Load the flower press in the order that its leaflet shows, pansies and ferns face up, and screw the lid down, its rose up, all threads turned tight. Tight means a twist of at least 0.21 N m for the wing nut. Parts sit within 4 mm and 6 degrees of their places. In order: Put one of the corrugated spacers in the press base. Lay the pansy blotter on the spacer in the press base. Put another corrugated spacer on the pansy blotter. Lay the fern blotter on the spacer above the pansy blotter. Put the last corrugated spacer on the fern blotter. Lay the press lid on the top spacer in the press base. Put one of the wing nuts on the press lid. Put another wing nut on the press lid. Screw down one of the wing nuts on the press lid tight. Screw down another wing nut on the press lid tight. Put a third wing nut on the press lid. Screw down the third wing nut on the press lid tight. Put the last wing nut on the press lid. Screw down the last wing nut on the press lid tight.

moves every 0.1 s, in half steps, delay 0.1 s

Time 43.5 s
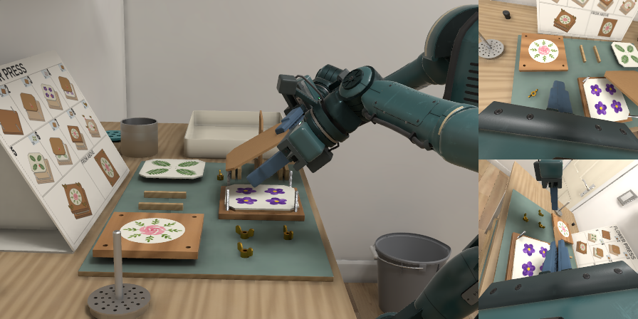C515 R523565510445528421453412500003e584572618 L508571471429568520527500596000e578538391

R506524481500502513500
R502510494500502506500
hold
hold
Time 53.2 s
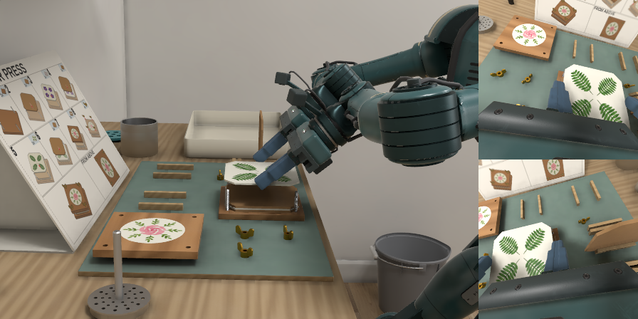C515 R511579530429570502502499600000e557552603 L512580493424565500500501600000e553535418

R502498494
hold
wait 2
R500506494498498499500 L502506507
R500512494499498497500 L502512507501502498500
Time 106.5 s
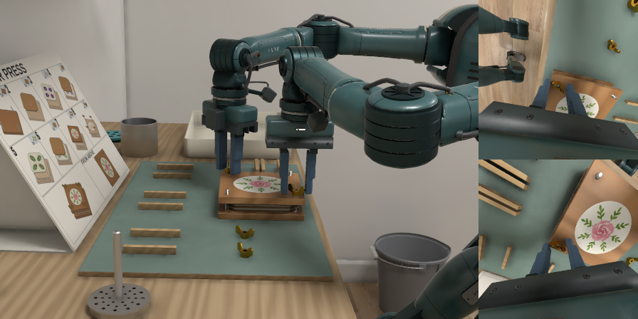C515 R498583526500600499565499424022e546524584 L528584497501600500400501500022e550538425

hold
hold
hold
R501500498500526500500
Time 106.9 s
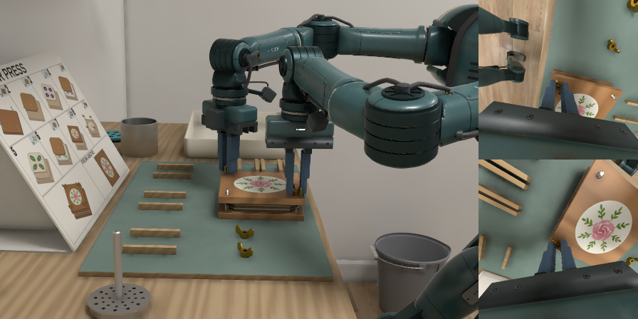C515 R497583526500600500565500424012e546524584 L529584497501600500400501500012e550538425

R501500498500574500500
R501500498500606500500e502488501 L500500500500526500500
R501500498500616500500 L500500500500574500500
R501500496500618500500 L500502500501606498500
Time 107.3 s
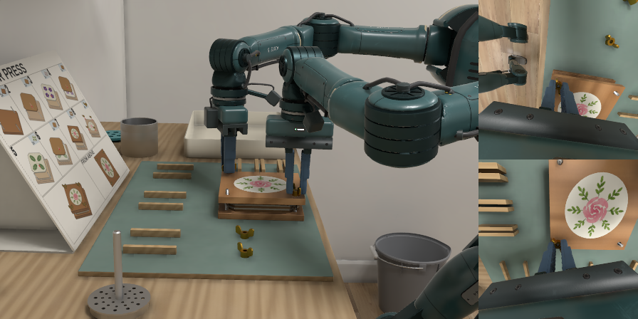C515 R497583526500600500512500401012e546523584 L529584497501600500401501516012e550538425

R501500496500618500500 L500502500501616498500
R502500494499618502500 L500502500500616500500
R502500494499618502500 L500502500500616500500
R502500494497616501500 L500502500501616498500
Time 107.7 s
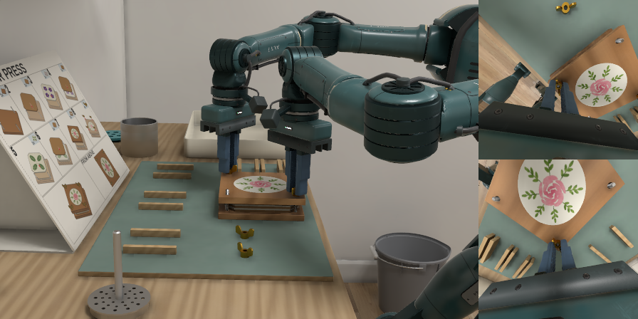C515 R497583527500600500430500429012e546522583 L529584496502600499449502586012e550536425

R502500494497618501500 L497502501501618498500
R501500496497618501500 L497502501501618498500
R499500496497618501500 L497502501503616499500
R499500496497618501500e499492497 L497502501503618499500
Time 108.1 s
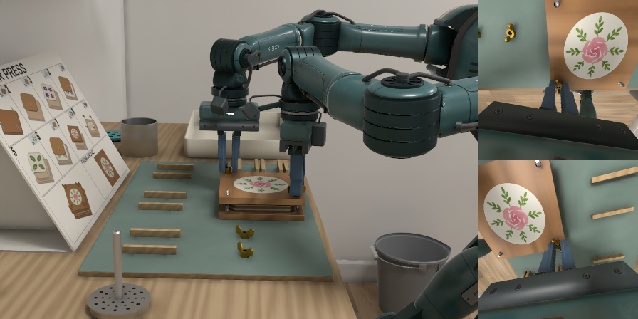C515 R498583527500600500401500510012e546522583 L529584496502600498536501593012e550535425

R499502496497618501500 L497502501502616501500
R499502497499618502500 L499502502502618501500
R499502497499618502500 L499502502503618499500
R498502499499616502500 L499502502501616498500
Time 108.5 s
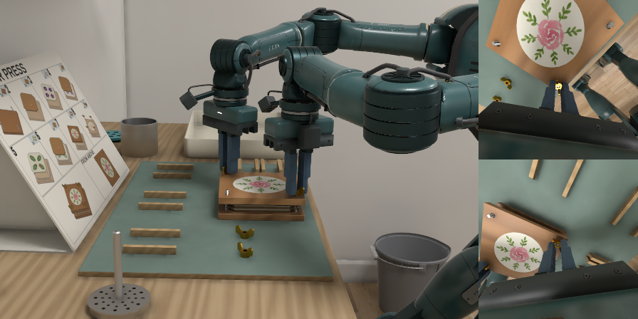C515 R498583526500600500456500590012e546521583 L529584496501600498598500519012e550533425

R498502499499616502500e501488498 L499502502501616498500
R497502501499618502500 L499502502501618498500
R497502501500618500500 L499502502501618498500
R499502504500616500500 L501502503501616498500
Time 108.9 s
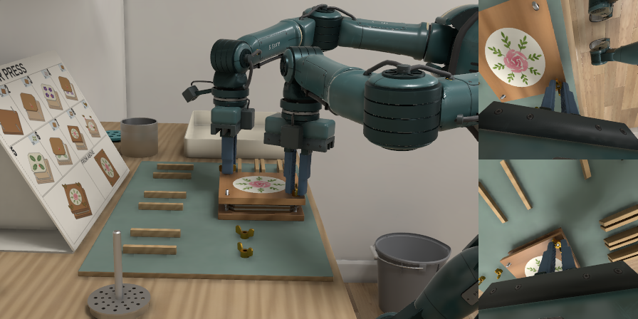C515 R498583525500600500532500595012e546519583 L528584496500600498583499445012e550532425

R499502504500618500500 L501502503501618498500
R499502504500618500500 L502502501501618498500
R499502504500618500500 L502502501501616498500
R501502504500618500500 L502502501499616497500
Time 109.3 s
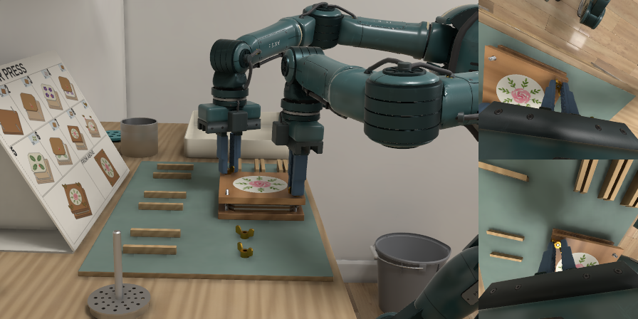C515 R497583525500600499594500534012e546518582 L528584497499600499508499400012e550532425

R501502504500616500500e501488498 L503502499499616497500
R499502502501590498500 L501502498499618497500
R499502502501544498500 L501502498499618497500
L501502498499590497500
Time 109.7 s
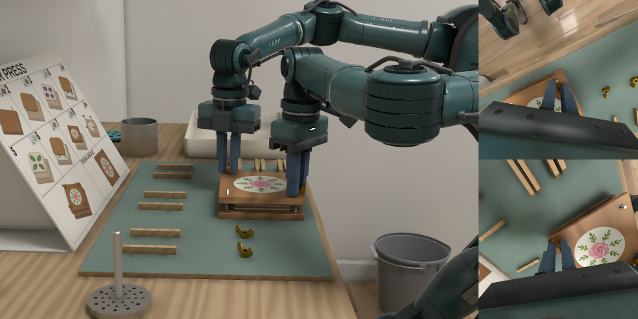C515 R497583526500600499593500462012e546516582 L529584497500600500428500431012e550531424

L501502498500542500500
hold
hold
R502502501500500500538 L501502498498500499538
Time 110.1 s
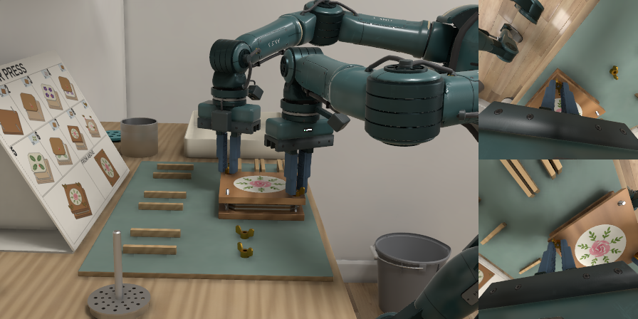C515 R497583526500600499592500461012e546516582 L529584497500600501410500456012e550531424

hold
R500500500
hold
hold
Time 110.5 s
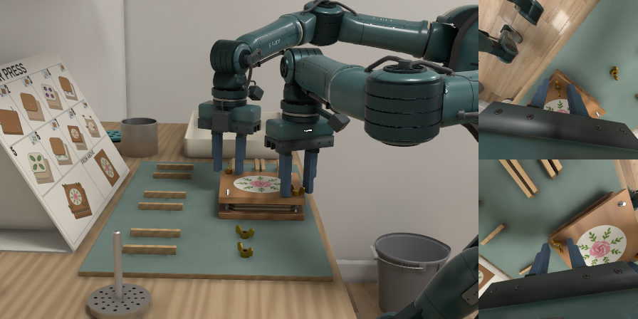C515 R498583526500600499592500460038e546516582 L529585497501600500410500456039e550531424

hold
L500498500500492500500
L500498500500454500500
R500500500500492500500 L500500500500412500500
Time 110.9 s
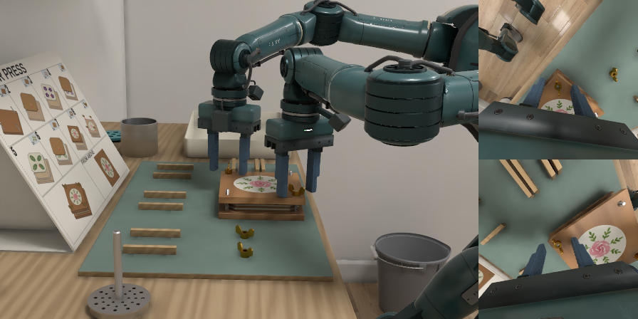C515 R497583526500600499592500461050e546516582 L529584497500600500414500449050e550531424

R500500500500454500500 L500502500501394498500
R500500500500412500500 L500500500501392498500
R500500500500396500500 L500500500500392500500
R500500500500392500500 L500500500500392500500e501498498
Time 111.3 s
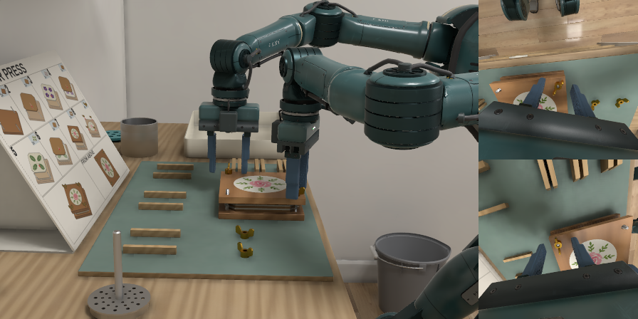C515 R498583526500600499600500505050e546516582 L529584497501600500476500403050e550532424

R500500500500392500500 L500500500500392500500
R500500500500392500500 L500500500500392500500
R500502500500390500500 L500502500500392500500
R500500500500390500500 L500500500500390500500
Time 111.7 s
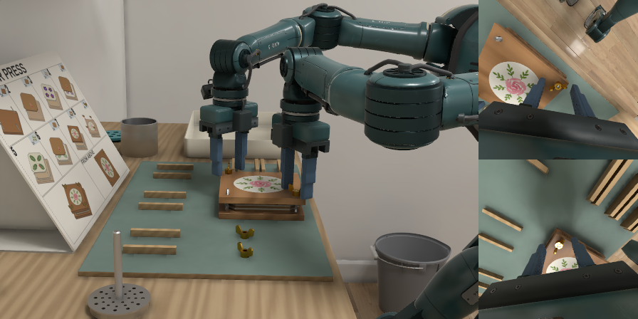C515 R498583526500600499556500583050e546519583 L529584497501600500563499423050e550532424

R500500500500392500500 L500500500500390500500
R500500500500392500500 L500500500500392500500
R500500500500392500500 L500500500500392500500
R500500500500392500500 L500500500500392500500
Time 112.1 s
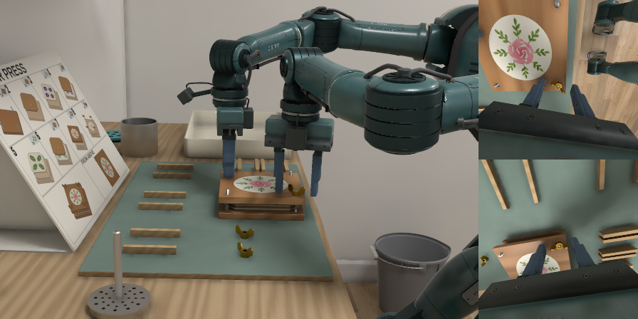C515 R498583526500600500486500599050e546520583 L529584497501600500599499485050e550533425

R500500500500390500500 L500500500500392500500e501500498
R500500500500392500500 L500500500500392500500
R500500500500392500500 L500500500500390500500
R500500500500392500500 L500500500502390501500
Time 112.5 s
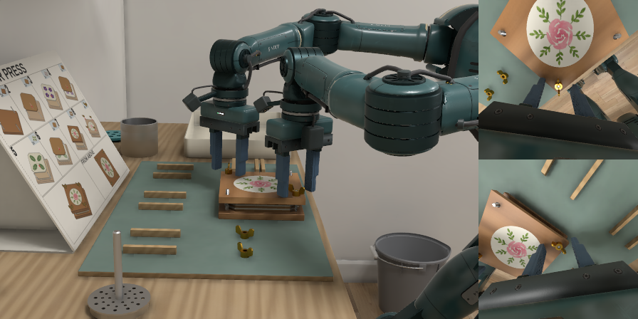C515 R498583526500600500412500548050e546522583 L529584497501600500571500570050e550534425

R500500500500390500500 L500500500502392501500
R500500500500390500500 L500500500501392498500
R500500500500392500500 L500500500501390498500
R500500500501392498500 L500500500498392499500
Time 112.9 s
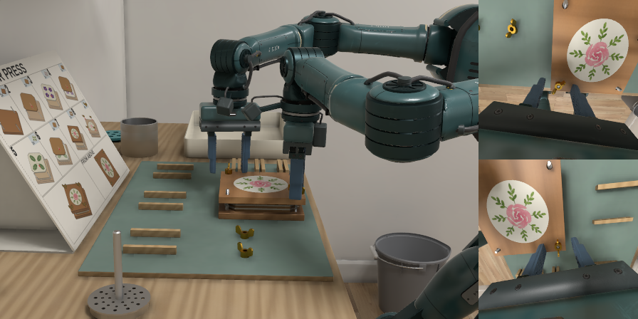C515 R498583526500600500403500477050e546522583 L529584497501600501506499600050e550536424

R500500500501392498500 L501500498498394499500e499502504
R498500499498392499500 L500502500500392500500
R500500500500392500500 L500500500500390500500
R500500500500392500500 L500500500500390500500
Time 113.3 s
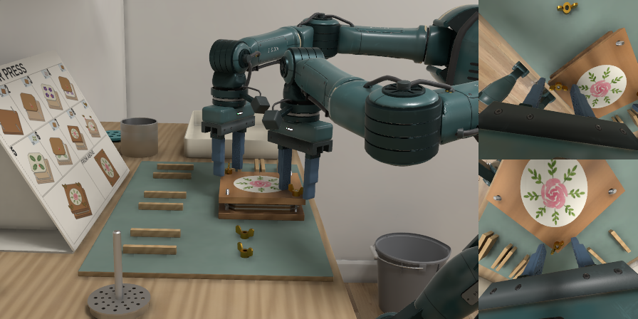C515 R497583526500600499451500413050e546524583 L529584496500600500430500572050e550537425

R501502498500392500500 L500500500500392500500
R500502500500392500500 L500500500501400498500
R500500500500392500500 L500500500501438498500e499500502
R500498500500398500500
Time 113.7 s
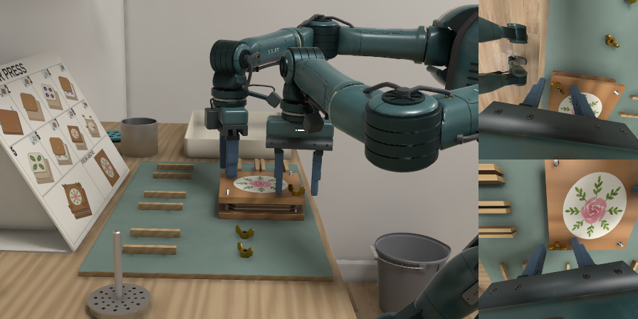C515 R497583526500600499541500409050e546525584 L529584497501600500400501501050e550539425

R500498500500438500500
R500498500500478500500
hold
hold
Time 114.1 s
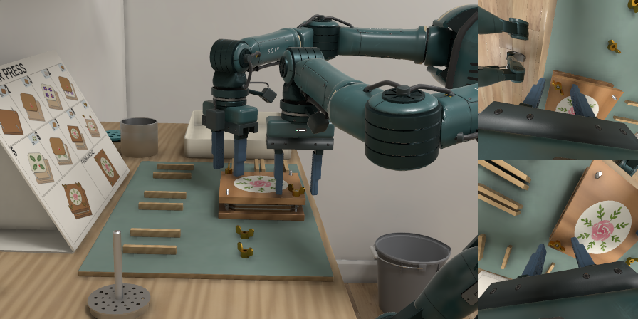C515 R498583526500600499565500424050e546525584 L529584496501600500400501500050e550538425

R500498500500500500460 L500498500500500500460
R500498500500500500460 L500498500500500500460
R500500500500500500460 L500500500500500500460
R500500500500500500460 L500502500500500500463
hold
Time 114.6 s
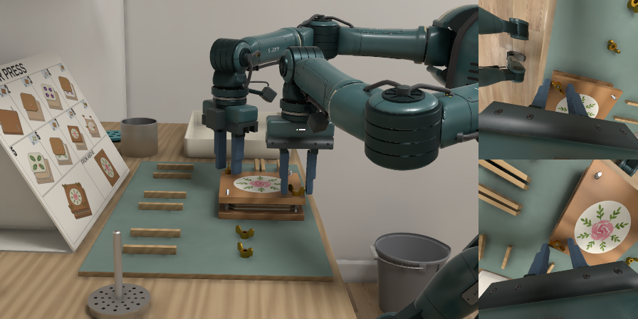C515 R498583526500600499565500424031e546525584 L529584496501600500400501500027e550538425

hold
hold
hold
R501502498500508500500
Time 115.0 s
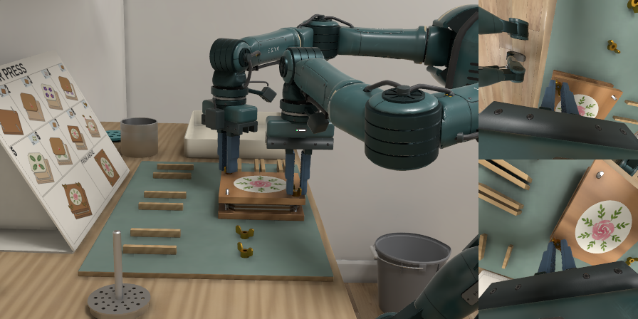C515 R497583526500600499565500424012e546525584 L529584496501600500400501500012e550538425

R501502498500550500500e502492501
R501502498500592500500 L502500501500508500500
R501502498500610500500 L502500501500550500500
R503502497500614500500 L500500500501594498500
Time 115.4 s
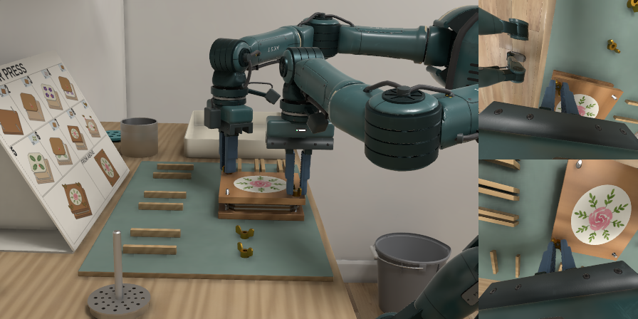C515 R497583526500600500524500403012e546523584 L529584496501600500400501508012e550538425

R503502497500616500500 L500500500501612498500
R501502496498614499500 L500500500500614500500
R501502496498614499500 L500500500501616498500
R501502496498614499500 L497500501501616498500
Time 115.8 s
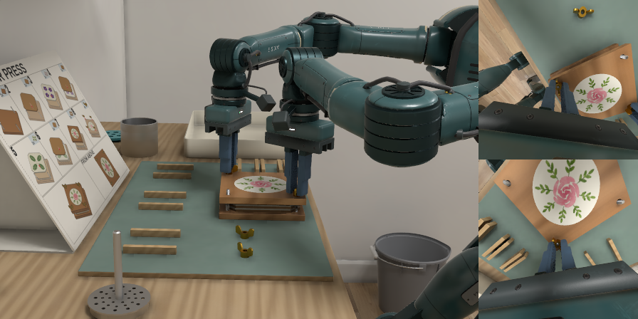C515 R497583526500600500450500414012e546523584 L529584496502600499431502573012e550537425

R501502496499614502500 L497500501501616498500
R499502496499614502500e502490501 L498500499503616499500
R499502496497616501500 L500500500503618499500
R499502496497608501500 L500500500502610501500
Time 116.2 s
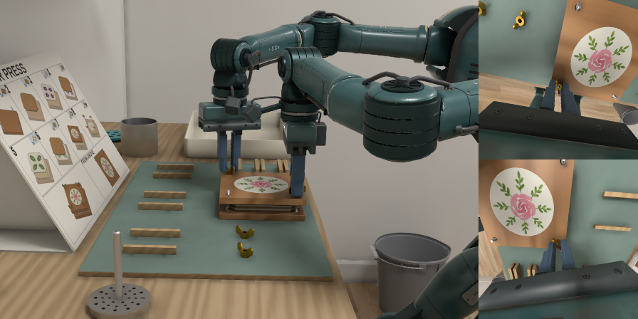C515 R498583527500600500402500482012e546522583 L529584496502600499513501599012e550536425

R499502497498568499500 L499500502500568500500
hold
R497502497499506502500 L499500502500504500500
R499502497499502502500
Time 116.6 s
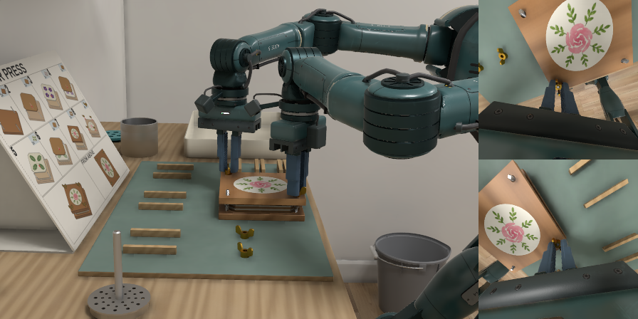C515 R498583526500600500406500533012e546521583 L529584496502600498560501580012e550535425

hold
R499502497499508502500 L499500502500508500500
R499502497499546502500 L499500502501546498500
R499502497499578502500 L499500502501578498500
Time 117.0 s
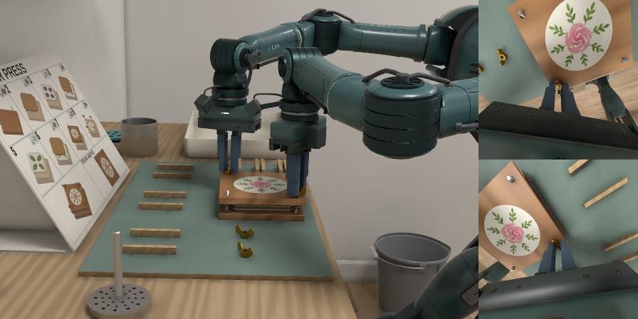C515 R498583526500600500408500539012e546521583 L529584496502600498566500575012e550535425

R499502497499558502500 L499500502500558500500
L501500503502522501500
hold
R496502499500504500500
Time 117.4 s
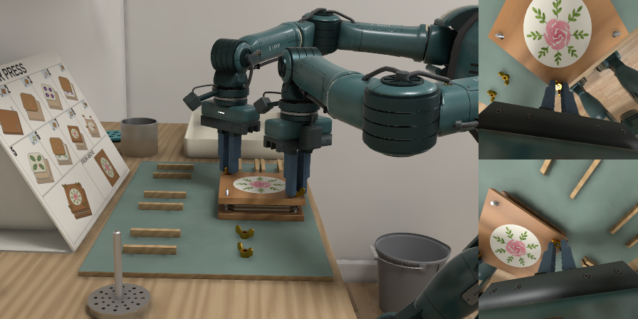C515 R498583526500600500425500566012e546521583 L528584496502600498586500550012e550534425

hold
hold
R496502499499528502500 L501500503500528500500
R496502499499550502500 L501500503500548500500
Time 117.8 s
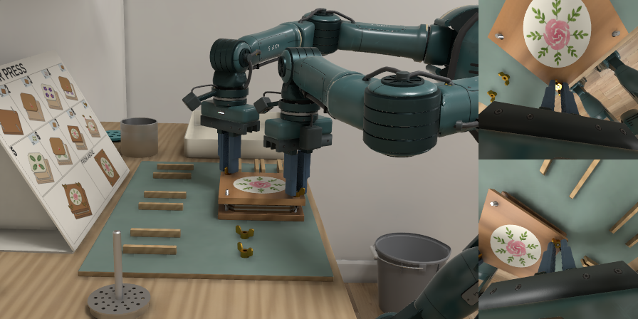C515 R498583526501600500427500568012e546521583 L528584496501600498588500548012e550534425

R496502499499538502500 L501500503500536500500
hold
hold
L503500503501528498500
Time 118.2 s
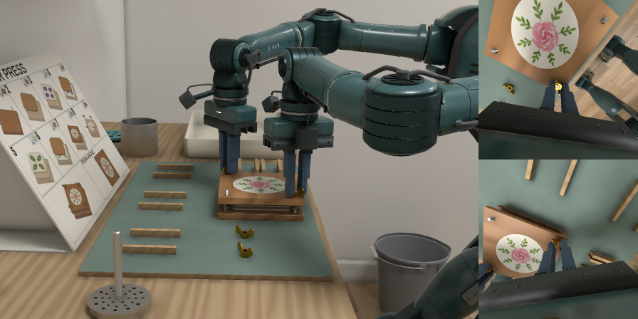C515 R498583526501600500442500582012e546521583 L528584496501600498595500530012e550534425

L501500503501550498500
L501500503501538498500
L503500503500516500500
hold
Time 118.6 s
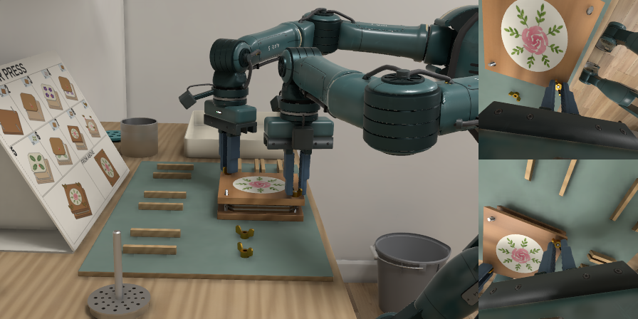C515 R498583526501600500443500582012e546521583 L528584496501600498600499509012e550534425

hold
R496502499499502502524 L503500503500504500524
hold
hold
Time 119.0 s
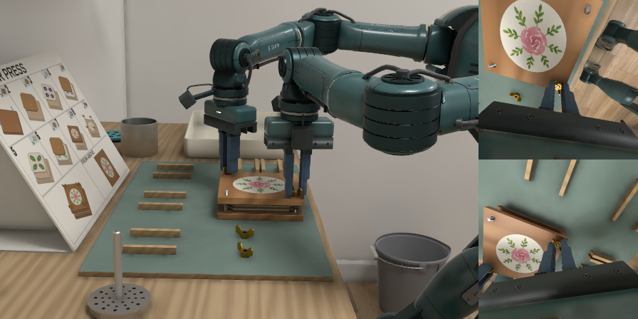C515 R498583526500600500443501582016e546521583 L528584496501600498600499508017e550534425

L500500500500502500500
hold
hold
hold
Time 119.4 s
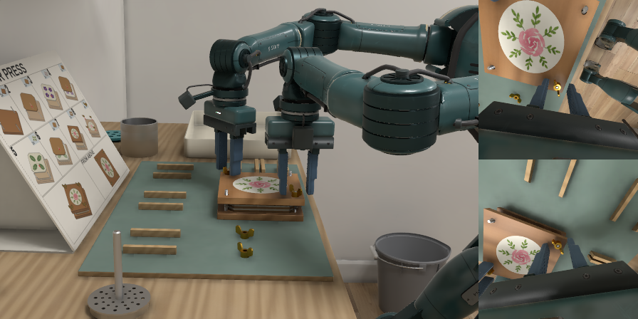C515 R497583526500600500443500582036e546521583 L529584496501600498600499506036e550534425

hold
R500482500 L500482500501500498490
R504466506 L499460497503498499500
R518466534 L486436485502482501500
R534476567 L470424469500462500500
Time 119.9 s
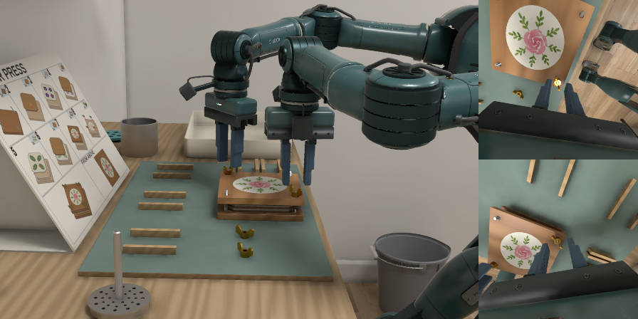C515 R498578527500600500443500582036e546519584 L528578496501600499600499508026e549532425

R544482593e536478599 L451434452500440500500
R551488606 L437460436500422500500
R552492607 L436514434500420500500
R552492607 L443562443500430500500
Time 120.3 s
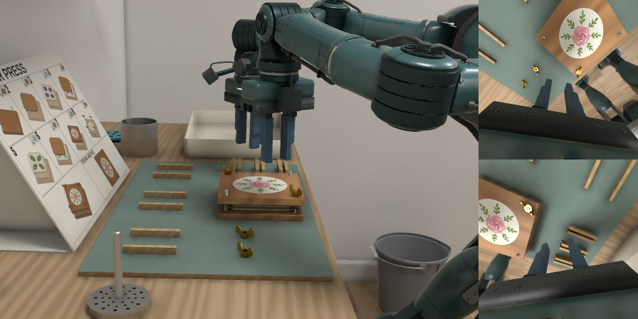C515 R508575548499600499443500582036e554515604 L516567484502600500584499555026e551525420

R549492599 L456586455498444499500
R542494586 L467584466497458501500
R531496565 L478566478499472502500
R519496543 L486542487499484502500
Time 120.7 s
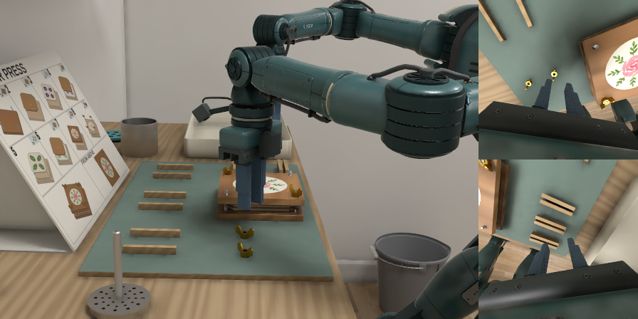C515 R518573568499600499443500582036e567515623 L508584475502600499556499583026e553532417

R510498520 L494522494500492500500
hold
R500500500 L500500500
hold
hold
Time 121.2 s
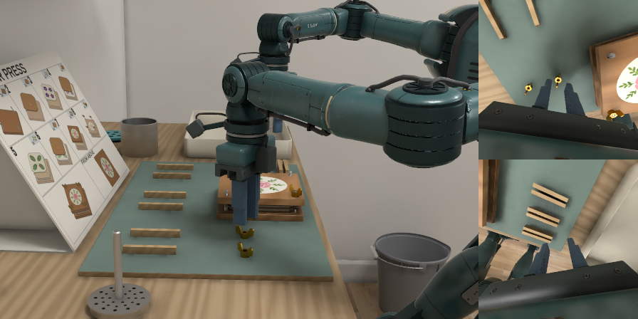C515 R520573572500600500443500582036e572516627 L506588474502600500551499586026e554535417

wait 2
L500516500499500502500
L500530500
L500534500
L499528502
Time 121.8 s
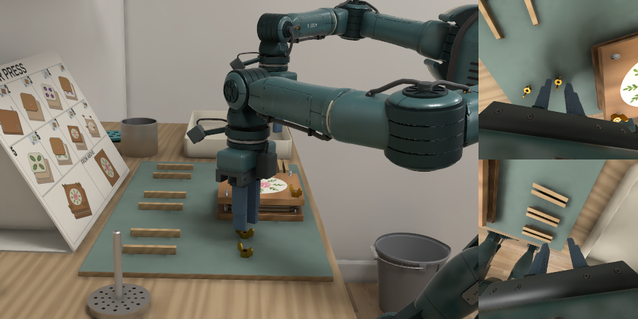C515 R520573572500600500443500582036e572516627 L506593474501600499551500586026e554537417

L502518501
hold
L500500500
hold
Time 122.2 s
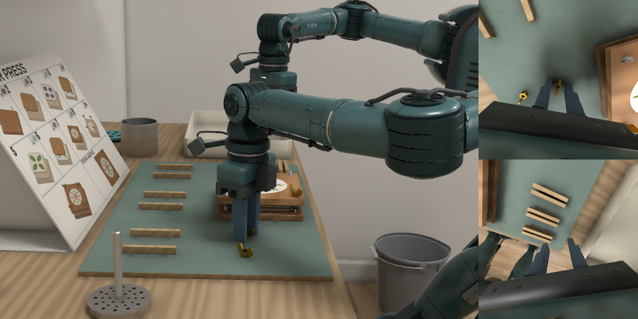C515 R520573572500600500443500582036e572516627 L507596474501600499551500586026e554538417

L500500500502500501474
L500500500
hold
hold
L500496500
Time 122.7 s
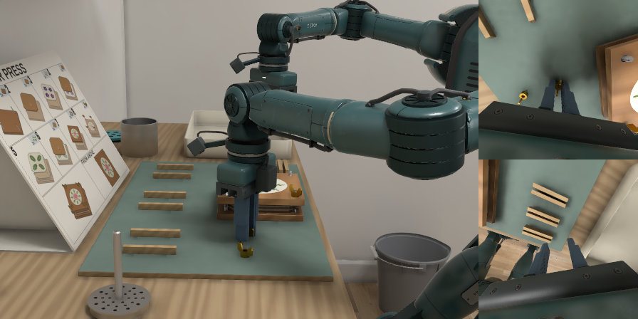C515 R520573572500600500443500582036e572516627 L507596474501600500551499586013e555538416

L500484500
L501468504500496500500e496476501
L512458527498476499500e489478513
L524456555499452497500e485486526
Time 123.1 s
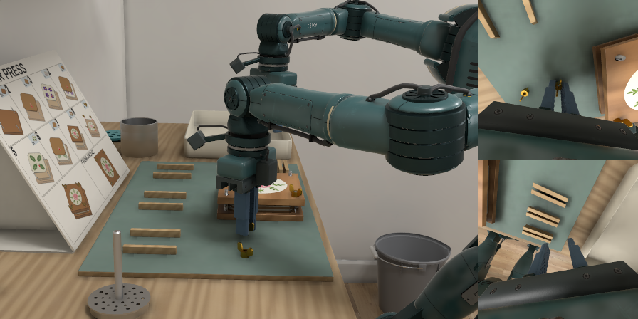C515 R520573572500600500443500582036e572516627 L507592475501600500550499586012e554536416

L532460579501432498500e477486543
L539464591500420500500
L544472600498414499500
L544478601500412500500
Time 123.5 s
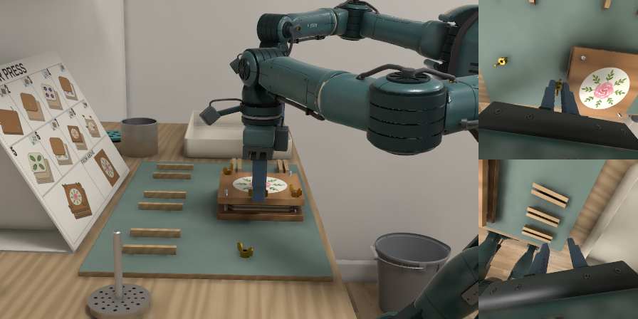C515 R520573572500600500443500582036e572516627 L513583490502600500505500600012e550533425

L542488601500412500500
L540494598500414500500
L537502589500422500500
L533506577500434500500
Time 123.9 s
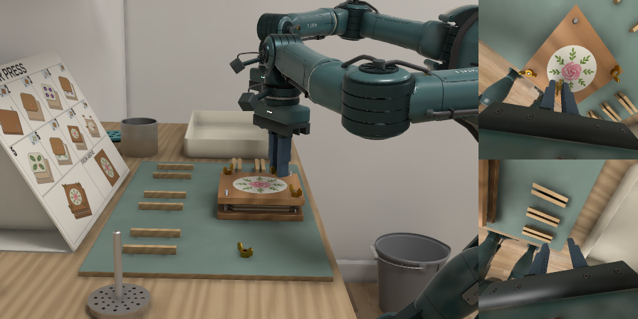C515 R520573572500600500443500582036e572516627 L523580512501600500442501582012e545533441

L525506557501450498500
L515504537502466501500
L507502517502484501500
hold
